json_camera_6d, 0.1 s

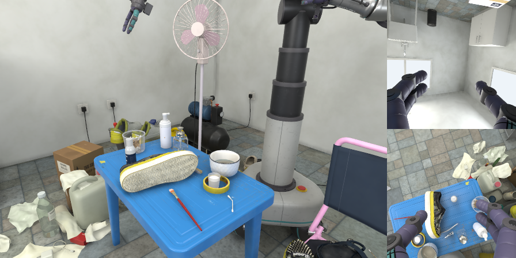R -204 -313 754, -41 90 13, -41 -32 85, 50, tips 0 -31 96, 8 30 97, -8 30 97. L 333 -348 641, -47 49 -73, 88 17 -45, 50, tips 0 31 96, 8 -30 97, -8 -30 97. Camera 904, 0 -94 -35
{"right": {"position": [-0.204, -0.313, 0.754], "rotation": [-0.812, -0.298, -0.501, -0.412, -0.316, 0.855], "gripper": 0.050, "thumb": [0.000, -0.031, 0.096], "index": [0.008, 0.030, 0.097], "middle": [-0.008, 0.030, 0.097]}, "left": {"position": [0.333, -0.348, 0.641], "rotation": [0.097, 0.855, 0.510, 0.879, 0.167, -0.447], "gripper": 0.050, "thumb": [0.000, 0.031, 0.096], "index": [0.008, -0.030, 0.097], "middle": [-0.008, -0.030, 0.097]}}

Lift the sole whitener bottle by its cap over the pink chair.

{"right": {"position": [-0.204, -0.302, 0.758], "rotation": [-0.812, -0.298, -0.501, -0.412, -0.315, 0.855], "gripper": 0.050, "thumb": [0.000, -0.031, 0.096], "index": [0.008, 0.030, 0.097], "middle": [-0.008, 0.030, 0.097]}, "left": {"position": [0.333, -0.336, 0.645], "rotation": [0.098, 0.855, 0.510, 0.879, 0.166, -0.448], "gripper": 0.050, "thumb": [0.000, 0.030, 0.096], "index": [0.008, -0.030, 0.097], "middle": [-0.008, -0.030, 0.097]}}
